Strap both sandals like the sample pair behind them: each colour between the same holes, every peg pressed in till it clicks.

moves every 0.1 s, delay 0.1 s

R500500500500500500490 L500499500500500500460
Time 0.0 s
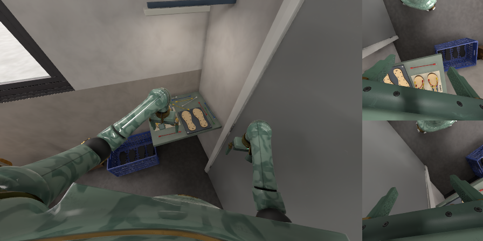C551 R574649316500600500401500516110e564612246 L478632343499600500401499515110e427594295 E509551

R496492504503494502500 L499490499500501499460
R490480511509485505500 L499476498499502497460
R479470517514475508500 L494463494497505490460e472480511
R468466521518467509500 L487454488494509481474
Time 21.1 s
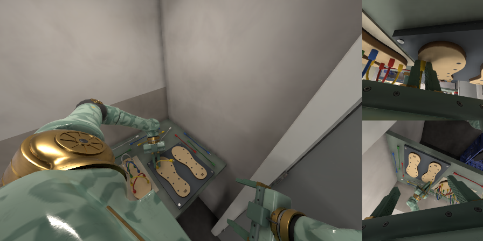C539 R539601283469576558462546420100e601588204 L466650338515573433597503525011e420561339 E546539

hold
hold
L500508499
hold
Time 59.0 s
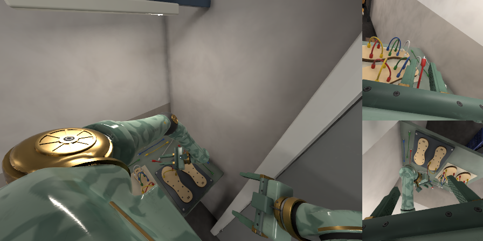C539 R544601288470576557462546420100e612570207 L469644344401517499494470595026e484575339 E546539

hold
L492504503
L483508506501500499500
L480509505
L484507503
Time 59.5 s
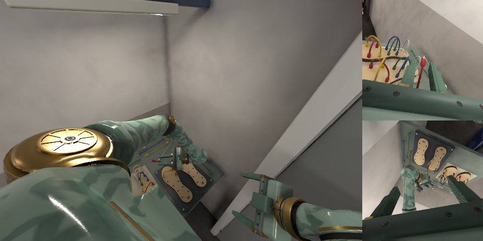C539 R544601288470576558462546420100e612570207 L465646345402517499494470595026e481576340 E546539

L488505501
L492503501
L495502500
L498501500500500500474
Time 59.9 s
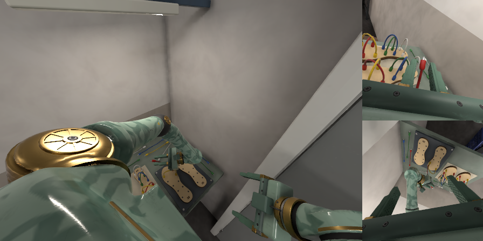C539 R544601288470576557462546420100e612570207 L460649346402518499494470595026e477578340 E546539

hold
hold
hold
L500500498500499498500
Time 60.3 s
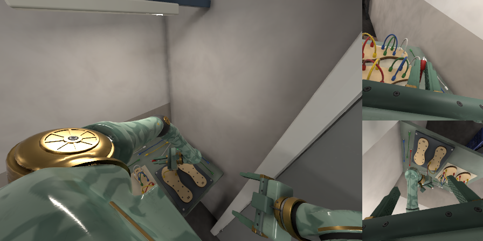C539 R544601288470576557462546420100e612570207 L460649346402518499494470595011e476578340 E546539

L500502493498498491500
L501505486497497483500e466492511
L503510480497496474500e451491511
L506514477498494467500e444490508
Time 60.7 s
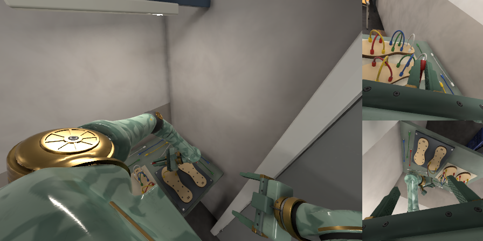C539 R544601288470576557462546420100e612570207 L460651342406535495486474596011e469576343 E546539

L510515479502492465500
L513514482508490466500
L514513486513487468500
L513511490517485471500
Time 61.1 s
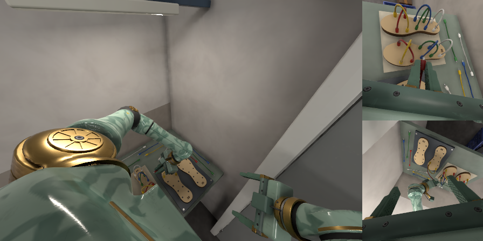C539 R544601288470576557462546420100e612570207 L465657334435576491463480591011e447572345 E546539

L512509494520482475500
L512508495521480478500
L511507497521480482500
L509505499520481485500
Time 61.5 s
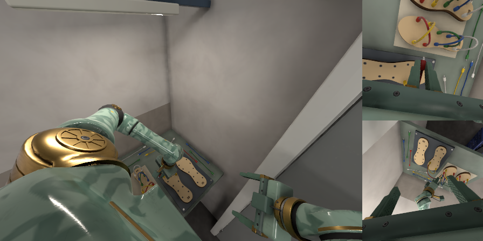C539 R544601288470576557462546420100e612570207 L470661331467594504434473570011e432568342 E546539

L507505499518482488500
L506504500517482490500
L506504501517482491500
L506504501516482492500
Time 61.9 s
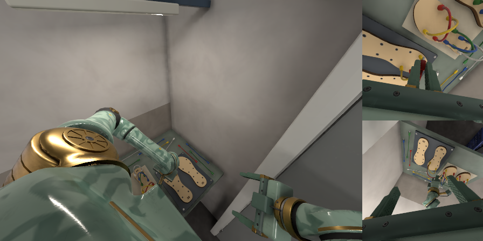C539 R544601288470576557462546420100e612570207 L473663331479595523414471541011e429570340 E546539

L505504500516482493500
L505504501516482494500
L505505502516481494500
L504505502516481494500
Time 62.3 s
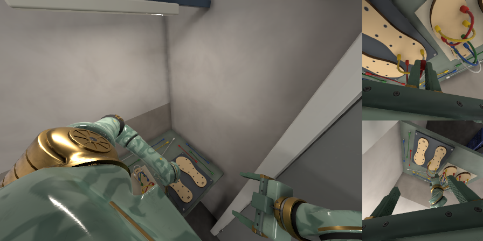C539 R544601288470576557462546420100e612570207 L475665332480590538405473514011e432577338 E546539

L504504501515482495500
L504504501513484495500e506523487
L503504501511487496500e494528476
L501504501510489497500e486532465
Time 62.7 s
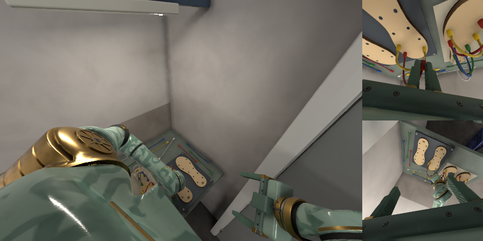C539 R544601288470576557462546420100e612570207 L477667333475582552404482481011e436586334 E546539

L500505503512488497500e484536454
L499508503514486496500e489537449
L498512503514485496500e496533450
L499516503513487496500e503527455
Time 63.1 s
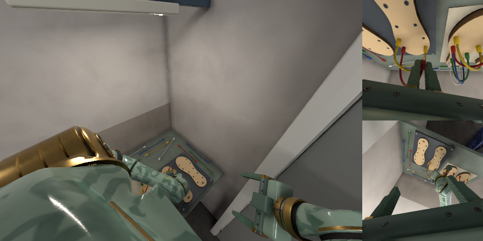C539 R544601288470576557462546420100e612570207 L478670334468573560409492460011e431601316 E546539

L499519502508492498500e506518469
L499520500e506510484
L500513500e503504494
hold
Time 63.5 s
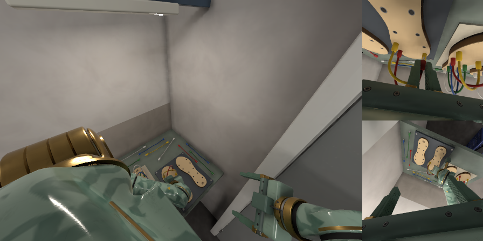C539 R544601288470576557462546420100e612570207 L477678335463568563413499451011e433609302 E546539

hold
hold
L502506499499500499500e503502496
L503512499e505504492
L502511499499500499500e505505492
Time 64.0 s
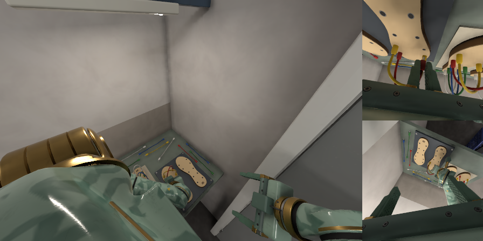C539 R544601288470576558462546420100e612570207 L478679335464569563413499451011e433610301 E546539

L501507500e502504494
L500506500e502503495
L500505500e502502495
hold
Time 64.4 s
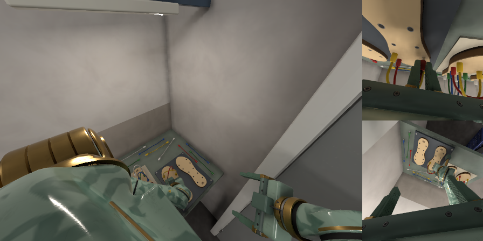C539 R544601288470576557462546420100e612570207 L479683335464570562413499451011e435611298 E546539

L500502499499500500500
hold
hold
L500505499
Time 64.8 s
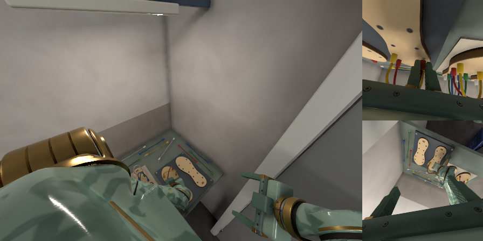C539 R544601288470576558462546420100e612570207 L478684335464569563413499451011e435612297 E546539

L499508499e502502496
L499510499e502503494
L499511500e502502495
hold
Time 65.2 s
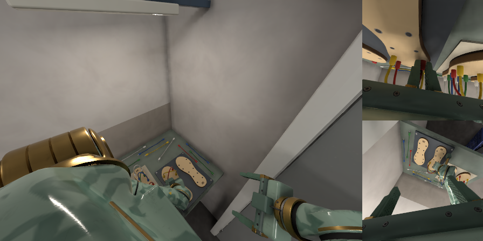C539 R544601288470576558462546420100e612570207 L478685335464568564413499451011e436612296 E546539

L499509499
hold
hold
L499505499
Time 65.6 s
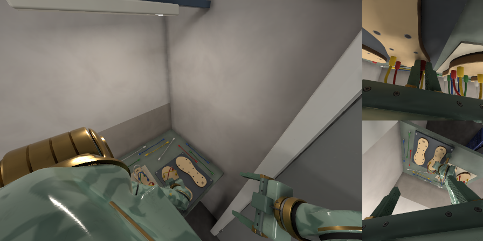C539 R544601288470576558462546420100e612571207 L478686335464567564413499451011e436613295 E546539

L499502499497500499510e496500498
L499501499497500499508e497500497
hold
hold
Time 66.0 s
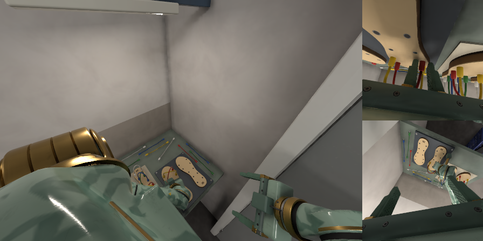C539 R544601288470576557462546420100e612570207 L478686335464569563413499451019e435613293 E546539

L501498499
L504491493e499503487
L508483486e499506473
L512476483499504502500e499505472
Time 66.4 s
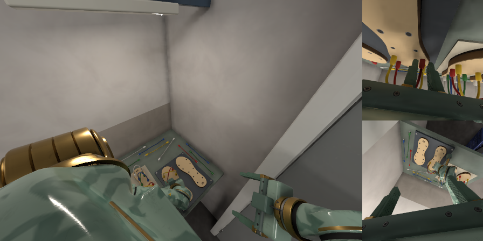C539 R544601288470576557462546420100e612570207 L480683332464570562413499451019e435613291 E546539

L516472486497510505516e500502485
L523468499493521511500e501499507
L528466513490531517500e502496526
L530466522490536521500e505494536
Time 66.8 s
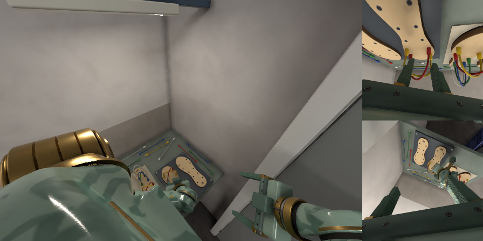C539 R544601288470576558462546420100e612570207 L486673329469571564406489466035e434614286 E546539

L529467524491537522500e508492539
L527467525493536523500e510489540
L525468526495535524500e511487540
L524469527496535526500e512484539
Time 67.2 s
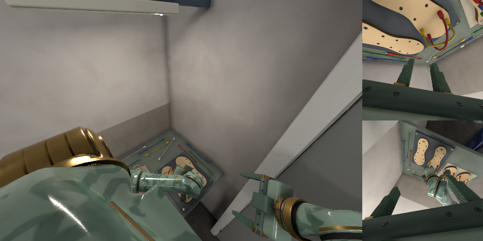C539 R544601288470576558462546420100e612570207 L499658338481571567412457520035e437611302 E546539

L522470527497534527500e512482538
L519471527498533527500
L517473527498532528500
L515474527499531528500
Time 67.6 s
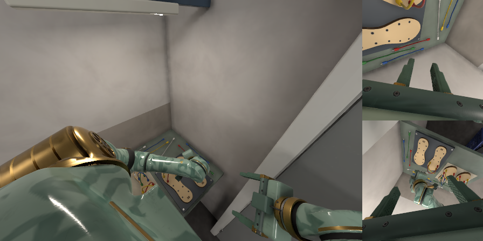C539 R544601288470576558462546420100e612570207 L509644351489568572463430561035e443603318 E546539

L513475527499530528500
L511477526499529527500
L509479525500527527500
L507481525500526527500
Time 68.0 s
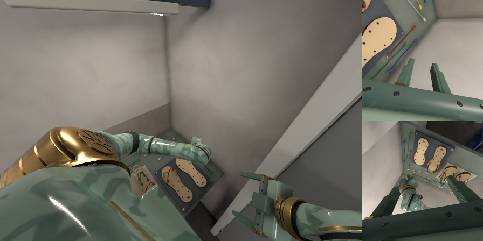C539 R544601288470576558462546420100e612570207 L514635362493566575515427566035e446593331 E546539

L505482525499525526500
L503483524499524526500
L501484523499524526500
L500486522498523525500
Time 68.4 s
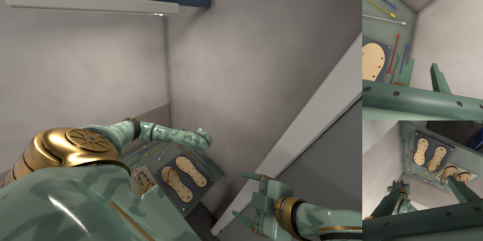C539 R544601288470576558462546420100e612570207 L516627374496565576569447549035e448582339 E546539

L499487522498522524500
L498489521498522523500
L497492519498521522500
L496495515498517518500
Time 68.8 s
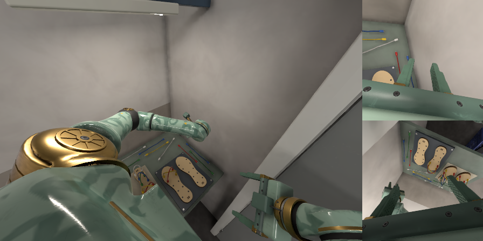C539 R544601288470576558462546420100e612570207 L515622383497566575595478523035e446574344 E546539

L497497511498513514500
L497500508498511511500
L498503506499509509500
L499502503500505505500
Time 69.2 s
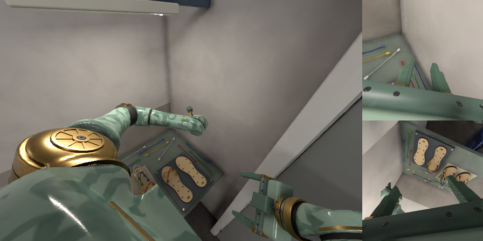C539 R544601288470576558462546420100e612570207 L514621388498568574600498505035e445569345 E546539

hold
hold
hold
R500503500e501502500 L499504500e500503500
R500510500e502506500 L499510500e499513499
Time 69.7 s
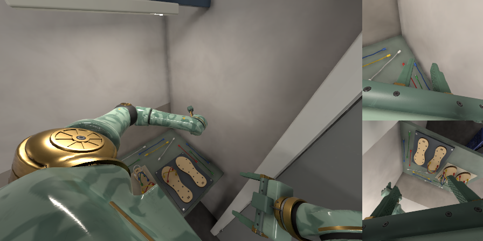C539 R544601288470576557462546420100e612570207 L514622389498568574600501502035e445569345 E546539

R500518500e503512501 L500518500499500500500e499523498
R500523500500500501500e503517501 L500523499e500528498
R500524499e503520501 L500525500e500529498
R500523499e503520502 L500523500e500528499
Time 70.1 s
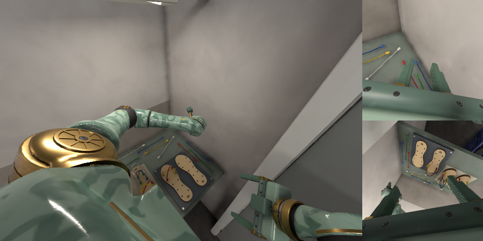C539 R543603288469576557462545419100e612568206 L513623388498568573600501502035e444570344 E546539

R500522500e502521503 L500522500e500527499
R500521500e502520503 L499521499e499526499
R499520500e503519503 L499520500e500524500
R499520499e503519503 L500519500e500524500
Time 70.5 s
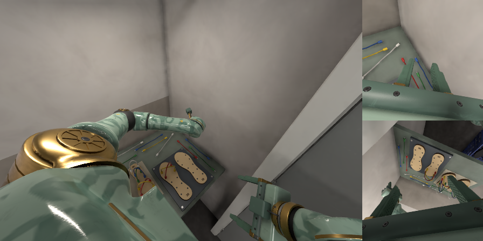C539 R542603286469576558462545420100e612568206 L512624387498568573600501502035e442573342 E546539

R500520499e503519503 L500520500e500525500
R500519500e503519504 L500520500e500525500
R500520500e503519504 L499520500e499525500
R500519500e503519504 L499519500e499525500
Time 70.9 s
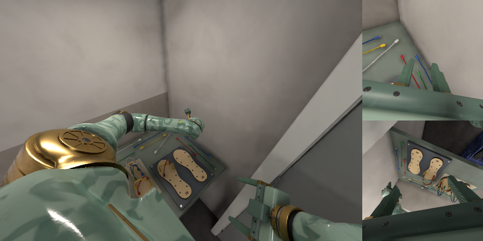C539 R541603285469576557462545420100e612568206 L511624386498568573600501502035e441575341 E546539

R500515499e504516505 L499514499e499524501
R499508499e504508505 L500507499e499517500
Le500508499
hold
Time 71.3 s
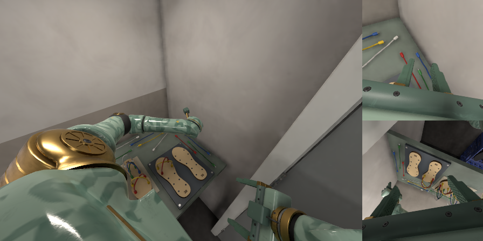C539 R539601283469576557462545420100e612566207 L509621384498568573600501502035e438576340 E546539

R500500499
hold
hold
L494511503497500499500
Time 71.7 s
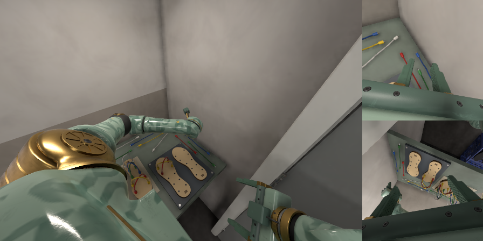C539 R539601284469576557462545420100e612566207 L509622384498568573600501502035e439577340 E546539

L489524507494500498500
L491536511496501497500
L497542513499502498500
R500500500 L504540510503503500500
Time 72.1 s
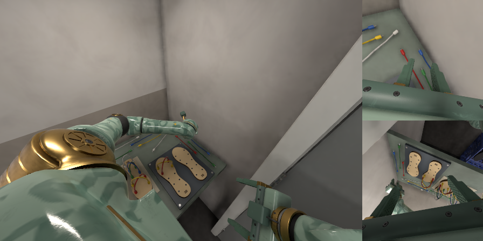C539 R539601284469576557462545420100e613566207 L506631387500572569600498501035e437577339 E546539

L509533505506502502500
L509527501505501502500
L506523499
L502514499
